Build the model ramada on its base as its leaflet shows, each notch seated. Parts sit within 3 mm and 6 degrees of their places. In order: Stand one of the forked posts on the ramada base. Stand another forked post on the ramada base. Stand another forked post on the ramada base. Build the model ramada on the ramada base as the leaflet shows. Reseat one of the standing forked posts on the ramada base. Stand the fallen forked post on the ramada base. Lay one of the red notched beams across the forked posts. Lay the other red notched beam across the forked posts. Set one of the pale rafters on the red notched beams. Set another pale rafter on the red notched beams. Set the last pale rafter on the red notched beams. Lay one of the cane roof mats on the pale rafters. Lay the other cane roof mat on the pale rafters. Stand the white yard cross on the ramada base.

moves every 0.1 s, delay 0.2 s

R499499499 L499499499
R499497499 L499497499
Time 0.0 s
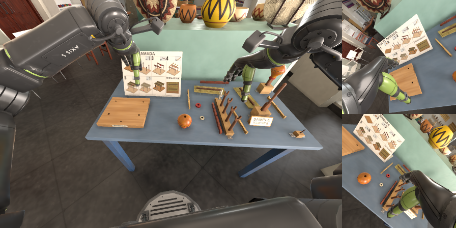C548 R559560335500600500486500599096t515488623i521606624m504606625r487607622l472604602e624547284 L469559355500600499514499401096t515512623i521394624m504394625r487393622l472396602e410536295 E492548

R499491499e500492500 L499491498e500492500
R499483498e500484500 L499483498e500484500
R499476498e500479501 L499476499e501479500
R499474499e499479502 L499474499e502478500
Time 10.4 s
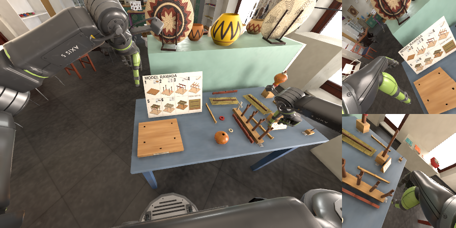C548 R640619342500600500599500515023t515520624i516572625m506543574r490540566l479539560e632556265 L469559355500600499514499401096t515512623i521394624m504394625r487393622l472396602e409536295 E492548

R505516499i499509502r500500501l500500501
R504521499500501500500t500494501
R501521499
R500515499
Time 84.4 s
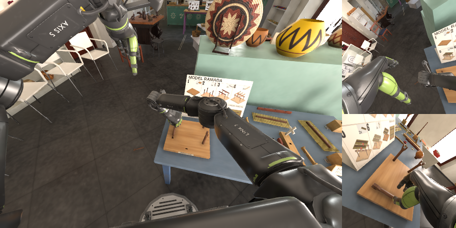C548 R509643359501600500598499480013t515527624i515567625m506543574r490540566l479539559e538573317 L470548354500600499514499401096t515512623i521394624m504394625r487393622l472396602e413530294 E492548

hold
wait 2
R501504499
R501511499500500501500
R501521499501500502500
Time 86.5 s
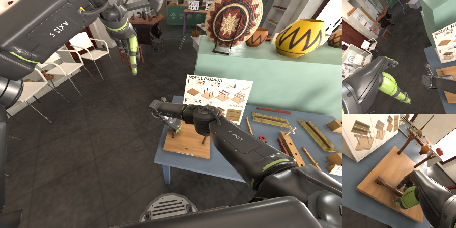C548 R509657358499600500598501480013t515527624i515567625m506543574r490540566l479539559e535580314 L470548354500600499514499401096t515512623i521394624m504394625r487393622l472396602e413530294 E492548

Rt500504500i501492500
hold
R500500499t500504500i501491499
R500500499500500501500t500504500i501490499
Ri501492499
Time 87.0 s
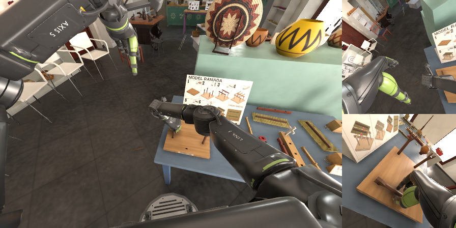C548 R510656359499600500598501480007t515530624i515561626m506543574r490540566l479539559e534580314 L470548354500600499514499401096t515512623i521394624m504394625r487393622l472396602e413530295 E492548

Rt500501500i500496499
Rt501507498i502491496m500500498r500500499l500500499
Rt501513496i502487495m500500497r500500497l500500497
Rt501515495i502487494m500500497
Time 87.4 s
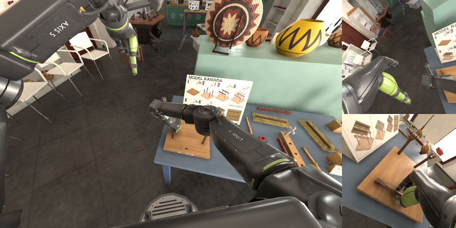C548 R509656358498600500598502480005t515531625i516557626m506543574r490540566l479539559e535580314 L470548354500600499514499401096t515512623i521394624m504394625r487393622l472396602e413530294 E492548

Rt501515495i502486495m500500497r500500497
Rm500500497r500500497l501501498
Rt502514496m500500497l501501498
Rm500500497r500500497l501501498
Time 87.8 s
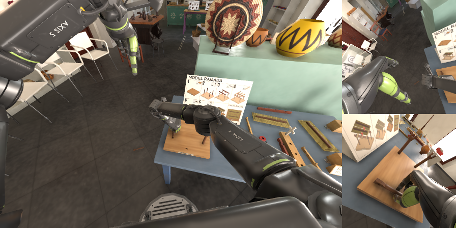C548 R509657358498600500598502480003t515532624i516556625m506544571r490540563l479539557e535580314 L470548354500600499514499401096t515512623i521394624m504394625r487393622l472396602e413530294 E492548

Rm500500497r500500497l500500498
hold
Rm500500497r500501497l500500498
hold
R501500498
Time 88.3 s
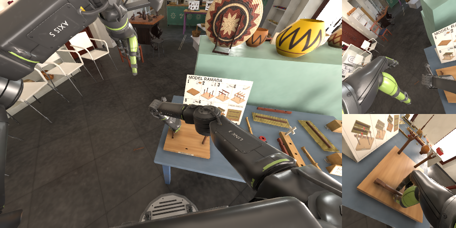C548 R509657358498600500598502480003t515532624i516556626m506544566r490540559l479540553e535580314 L470548354500600499514499401096t515512623i521394624m504394625r487393622l472396602e413530294 E492548

R502500498m500501498r499501499l500501499
hold
hold
Rr500501499l501499501
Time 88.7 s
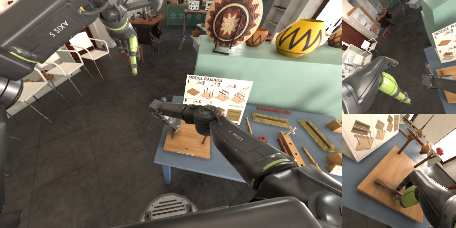C548 R510657358498600501598502480003t515531624i516555625m506544564r490541557l479541552e535580314 L470548354500600499514499401096t515512623i521394624m504394625r487393622l472396602e413530294 E492548

Ri502490497
hold
Ri502490496l501499501
L501499499
Rl501499501
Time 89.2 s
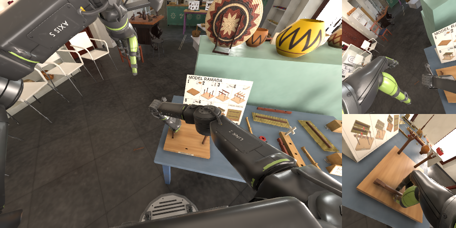C548 R510657358498600500598502480004t515531624i517556626m506545563r490542556l479540552e535580314 L470548354500600499514499401096t515512623i521394624m504394625r487393622l472396602e413530294 E492548

hold
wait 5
R501498499
R501496499
R501493499
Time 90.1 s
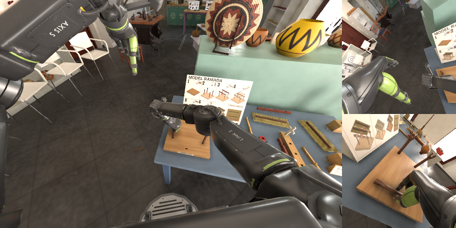C548 R510657358498600500598502480004t515532624i517556625m506545563r490542556l479539553e535580314 L470548354500600499514499401096t515512623i521394624m504394625r487393622l472396602e413530294 E492548

R501490499
R501488498
R502486498
R502483499
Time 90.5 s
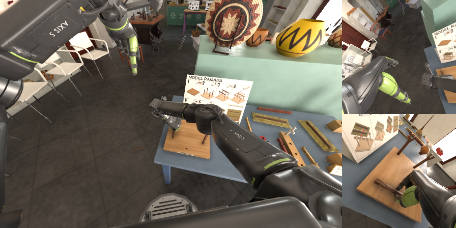C548 R510654358498600500598502480004t515532624i516557626m506545563r490542556l479539553e536578315 L470548354500600499514499401096t515512623i521394624m504394625r487393622l472396602e413530294 E492548

R501482499
R500485499
R501490499
hold
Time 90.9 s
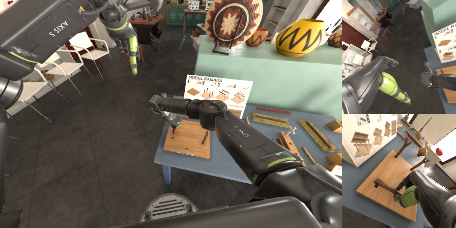C548 R510648358498600501598502480004t515532624i516557626m506545563r490542556l479539553e539575317 L470548354500600499514499401096t515512623i521394624m504394625r487393622l472396602e413530294 E492548

hold
hold
hold
hold
R500494497502496500500
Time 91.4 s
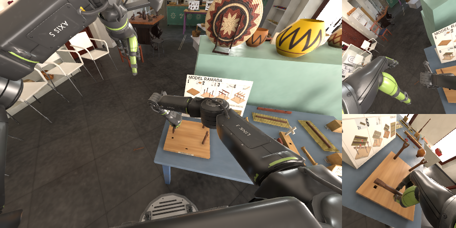C548 R510646358498600500598502480004t515532624i516557626m506545563r490542556l479539553e540574317 L470548354500600499514499401096t515512623i521394624m504394625r487393622l472396602e413530294 E492548

R499489495503492500500
R499485494504488500500
R498482493506484501500
R498480492506483501500
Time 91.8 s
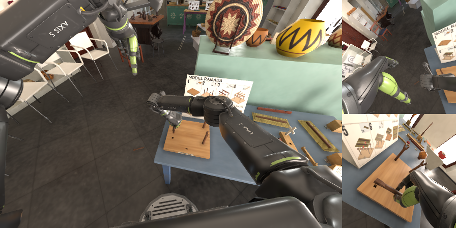C548 R509643357498600503599502488004t515532624i516557626m506545563r490542556l479539553e543572318 L470548354500600499514499401096t515512623i521394624m504394625r487393622l472396602e413530294 E492548

R498480492506483501500
R498481493506483502500
R498481493505483502500
R498481493505483502500
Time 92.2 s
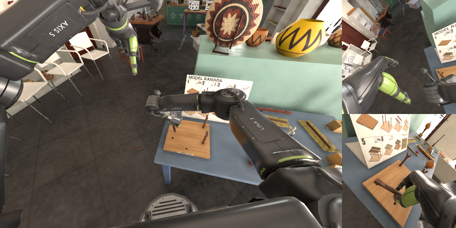C548 R508636355495599511599504511003t515532624i516557626m506545563r490542556l479539553e551566321 L470548354500600499514499401096t515512623i521394624m504394625r487393622l472396602e413530294 E492548

R498481493505483503500
R498481493505483503500e515478501
R498481493505483503500e515476501
R498480493504484504500
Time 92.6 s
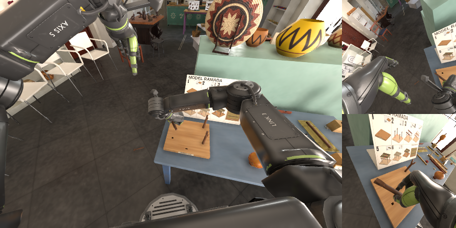C548 R506626352486598517591506541003t515532624i516557626m506545563r490542556l479539553e559559322 L470548354500600499514499401096t515512623i521394624m504394625r487393622l472396602e413530294 E492548

R498481493503484504500
R498481493504483505500
R498481493504483505500
R498481494503483505500
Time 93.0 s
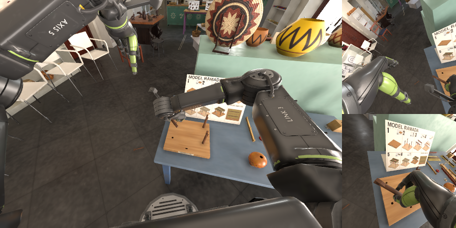C548 R504618349476595518577508563003t515532624i516557626m506545563r490542556l479539553e566550321 L470547354500600499514499401096t515512623i521394624m504394625r487393622l472396602e413530294 E492548

R498481494503483505500
R498481493503483506500
R498481494502483506500
R499484495501486504500
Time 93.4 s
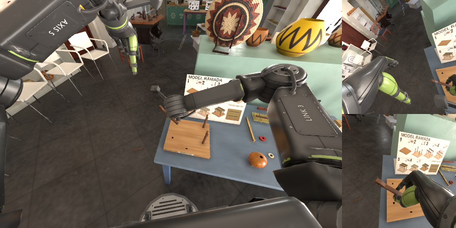C548 R503610347466593516560509579003t515532624i516557626m506545563r490542556l479539553e576545319 L470547354500600499514499401096t515512623i521394624m504394625r487393622l472396602e413530294 E492548

R499488496501491503500
R499494497501495502500
hold
R499499499
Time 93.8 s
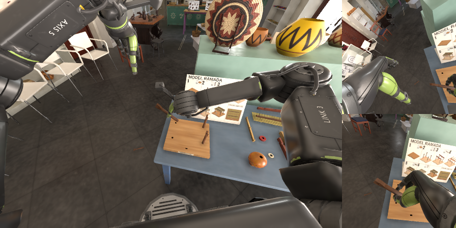C548 R502603345456589510541510590003t515532624i516557626m506545563r490542556l479539553e585543316 L470547354500600499514499401096t515512623i521394624m504394625r487393622l472396602e413530294 E492548

hold
R500499499
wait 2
R499500499
hold
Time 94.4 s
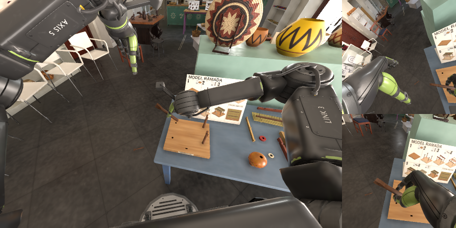C548 R502603345456589510541510591003t515532624i516557626m506545563r490542556l479539553e586543315 L470547354500600499514499401096t515512623i521394624m504394625r487393622l472396602e413530294 E492548

hold
hold
B499497496
B497488484
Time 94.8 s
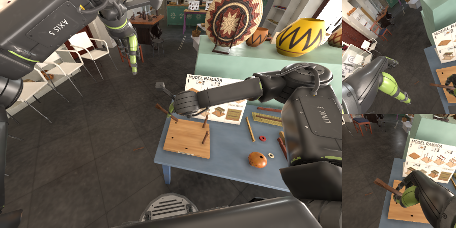C548 R501604345456589510541510591003t515532624i516557626m506545563r490542556l479539553e586543316 L470547354500600499514499401096t515512623i521394624m504394625r487393622l472396602e413530294 E492548

B495475467
B492463451
R509499500 B489455440
B487451435
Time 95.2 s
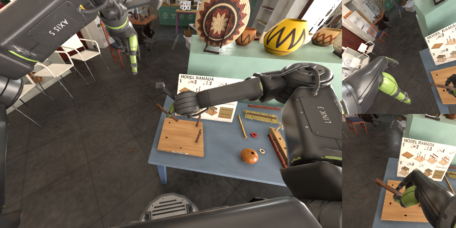C548 R503603345457590510541510591003t515532624i516557626m506545563r490542556l479539553e586543317 L471548354501600499514499401096t515512623i521394624m504394625r487393622l472396602e413530293 E492548

B488451436
B489455441
B491464452
B494475466
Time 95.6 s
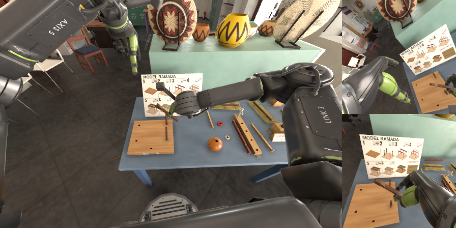C548 R501604344455589510541510591003t515532624i516557626m506545563r490542556l479539553e580543317 L470547354499600499514499401096t515512623i521394624m504394625r487393622l472396602e407530292 E492548

B497488483
hold
hold
hold
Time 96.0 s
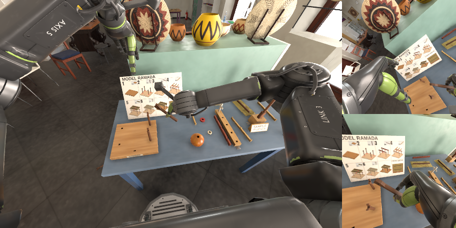C548 R500604345455589510541510591003t515532624i516557626m506545563r490542556l479539553e582543316 L468547354499600499514499401096t515512623i521394624m504394625r487393622l472396602e410530294 E492548

hold
hold
hold
hold
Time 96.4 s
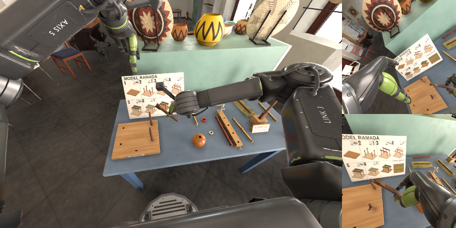C548 R502604345456589510541510591003t515532624i516557626m506545563r490542556l479539553e587543315 L470548354500600499514499401096t515512623i521394624m504394625r487393622l472396602e413530294 E492548

hold
R498498499
R499497498
hold
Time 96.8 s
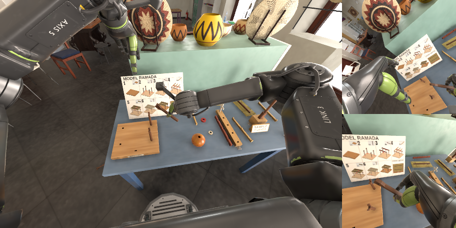C548 R501604345456589510541510591003t515532624i516557626m506545563r490542556l479539553e586543316 L470547354500600499514499401096t515512623i521394624m504394625r487393622l472396602e413530294 E492548

R500498499
hold
hold
hold
hold
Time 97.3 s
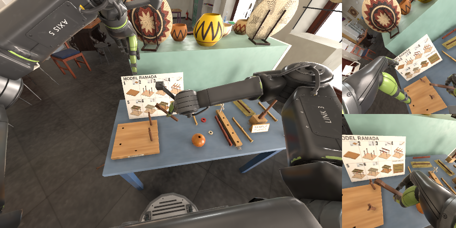C548 R501603345456589510541510591003t515532624i516557626m506545563r490542556l479539553e586543316 L470547354500600499514499401096t515512623i521394624m504394625r487393622l472396602e413530294 E492548

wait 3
L501503499497497499500
L501509500493494498500
L501514501490492497500e508498503
L501517502488489496500e509498503
L502517502487488495500e512499505
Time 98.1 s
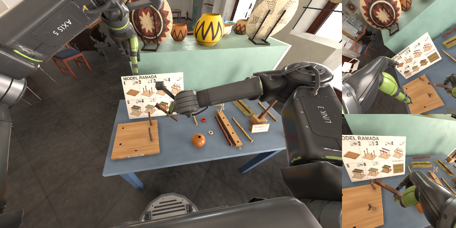C548 R501603345456589510541510591003t515532624i516557626m506545563r490542556l479539553e586543316 L470549354501600494519494402096t515512623i521394624m504394625r487393622l472396602e414530295 E492548

L502518502487488494500e510500504
L501518501488489493500e507504504
L500519501488489493500e507508505
L500519501488488493500e508510506
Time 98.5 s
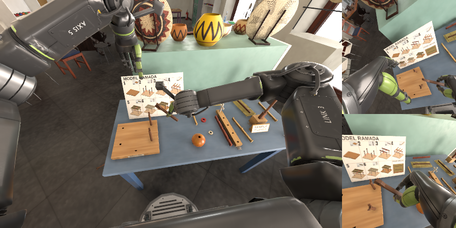C548 R501603345456589510541510591003t515532624i516557626m506545563r490542556l479539553e586543315 L471557355510597478532476408096t515512623i521394624m504394625r487393622l472396602e418529297 E492548

L500519501489488493500e506514506
L500519501489488492500
L500519501489488491500
L500519500490489491500
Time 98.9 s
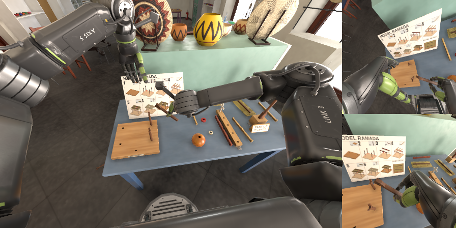C548 R501603345456589510541510591003t515532624i516557626m506545563r490542556l479539553e586543315 L472566355527589462545454424096t515512623i521394624m504394625r487393622l472396602e421534299 E492548

L500519500490489490500
L500519500490488490500
L500520500491488490500
L500520499492488489500
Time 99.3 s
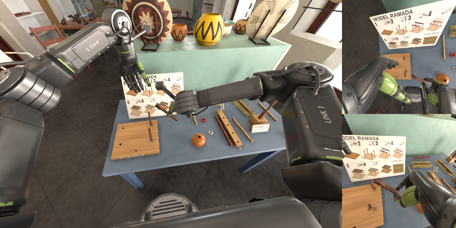C548 R501603345456589510541510591003t515532624i516557626m506545563r490542556l479539553e586543315 L473575356547576455549436441096t515512623i521394624m504394625r487393622l472396602e421541301 E492548

L499520499492488488500
L499519499492489488500
L500519499493489489500
L500516499494491491500
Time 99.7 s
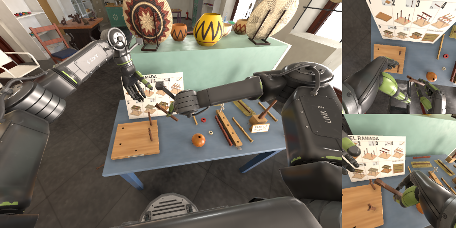C548 R501603345456589510541510591003t515532624i516557626m506545563r490542556l479539553e586543315 L474582356564563456547422458096t515512623i521394624m504394625r487393622l472396602e418550300 E492548

L500511499496494493500
L500505499498496496500
hold
hold
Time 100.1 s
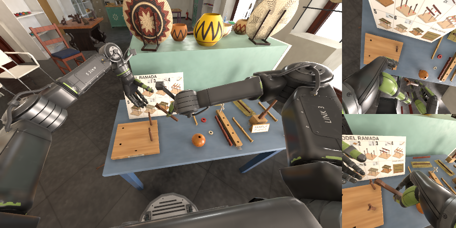C548 R501603345456589510541510591003t515532624i516557626m506545563r490542556l479539553e586543315 L475589357579547461539412473096t515512623i521394624m504394625r487393622l472396602e415557299 E492548

hold
Li499500500m500507500r500502500
Li497500500m500533494r500520501l501508504
Li495500500m501555473r501552487l503537506
Li495500500m502551457r502562458l507561486
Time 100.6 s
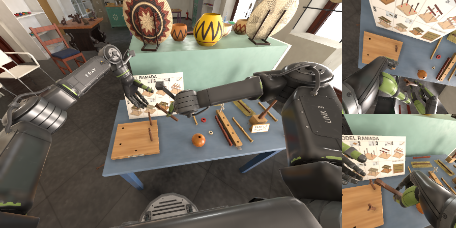C548 R501603345456589510541510591003t515532624i516557626m506545563r490542556l479539553e586543315 L475590357581545462538411475096t515512623i521394624m504395625r487394622l472396602e414558298 E492548

Lm502528461r502542447l506554460
Lm501509478r502515460l505527456
Lm500503491r501502486l501504474
Lm500500494r500500498l500500491
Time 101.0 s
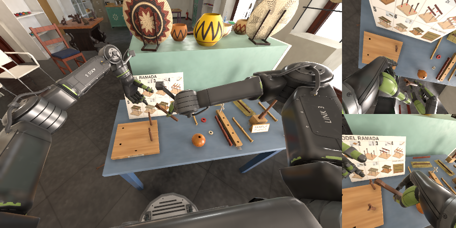C548 R501603345456589510541510591003t515532624i516557626m506545563r490542556l479539553e586543315 L475590357581545462538411475073t515512623i516395624m505453591r489455595l476448600e414558298 E492548

Lr500500498
Lr500500498l500500498
Lr500500498l500500498
hold
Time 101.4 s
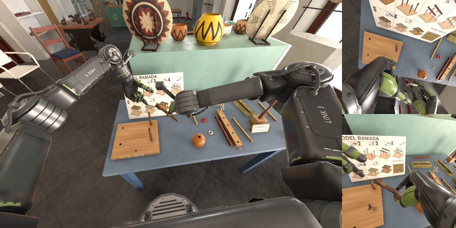C548 R501603345456589510541510591003t515532624i516557626m506545563r490542556l479539553e586543315 L475590357581545462538411475072t515512623i515395624m506456574r490460568l479462563e414558298 E492548

Lr500499499l500500498
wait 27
L508501492500499501500t500491502i500515502
L515504485500498502500t500488502i500517502
L518508485501499502500t500488501i500515501
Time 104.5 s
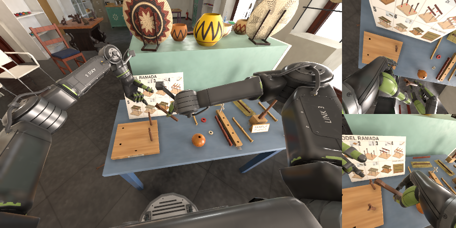C548 R501603345456589510541510591003t515532624i516557626m506545563r490542556l479539553e586543315 L475590357581545462538411475072t515512623i515395624m506456574r490460566l478462560e414558298 E492548

L517509489500499502500t500490500i500511500
L513507493t500491500i500511500
L508503495500500500500t500490500i500511500
L503501497t500490500i500510500
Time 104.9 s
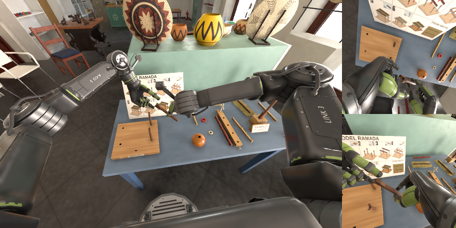C548 R501603345456589510541510591003t515532624i516557626m506545563r490542556l479539553e586543316 L483594351580548464542412476046t515497625i515415626m506456574r490460566l478462560e413560298 E492548

Lt500491500i500505500
Lt500492500i500503500
Lt500501499i500504499
Lt500496499i500509498m500500499r500500498l501499498
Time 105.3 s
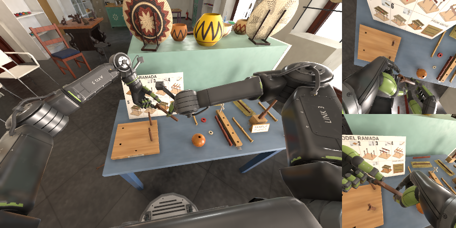C548 R501603345456589510541510591003t515532624i516557626m506545563r490542556l479539553e586543315 L484595351580548464541412476030t515486625i515426626m506456574r490460566l478462560e413561298 E492548

Lt500499500i500502500m500501500r500500499l500499499
Lt500491499i500506499m500500499r500500499l500499499
Lt500497500i500496501m500500501r500500501l500500501
Lt500495500i500503500
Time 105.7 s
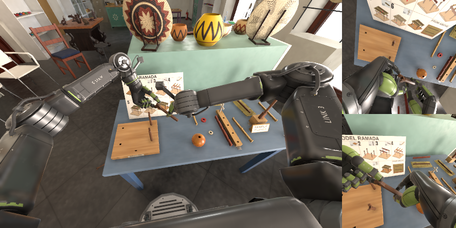C548 R501603345456589510541510591003t515532624i516557626m506545563r490542556l479539553e586543315 L484595351580548464541412476024t515483624i515431625m506456573r490460565l479461559e413561298 E492548

Lt500497501
Lt500496500
Lt500495500i500504500
Lt500495500
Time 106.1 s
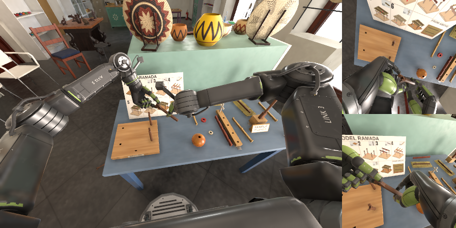C548 R501603345456589510541510591003t515532624i516557626m506545563r490542556l479539553e586543315 L484595351580548464541412476017t515477625i516433625m506457574r490460566l479461560e413561298 E492548

Lt500496500i500503500
Lt500495500i500504500
Lt500497499i500503499
Lt500491497i501510497m500500498r500500498l500500498
Lt501485495i502516495m500500497r500500497l501500497
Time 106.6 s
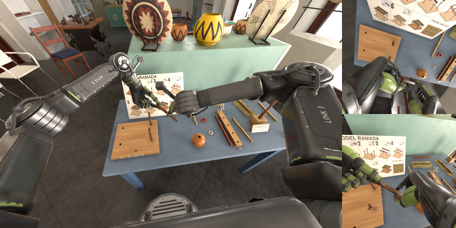C548 R501603345456589510541510591003t515532624i516557626m506545563r490542556l479539553e586543315 L484595351580548464541412476011t515472625i515435625m506457574r490460566l479461560e413561298 E492548

Lt501484495i502516495m500500497
Lt501484495m500500497r500500497l501499497
Lm500500497r500500497
Lm500500497l500500498
Lm500500497r500500497l500500498
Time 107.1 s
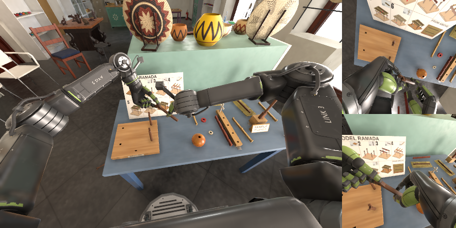C548 R501603345456589510541510591003t515532624i516557626m506545563r490542556l479539553e586543315 L484595351580548464541412476009t515471624i515437625m506456571r490460563l479461557e413561298 E492548

hold
Li503516495m500500497r500499497l500499498
hold
Lm500500497l500499498
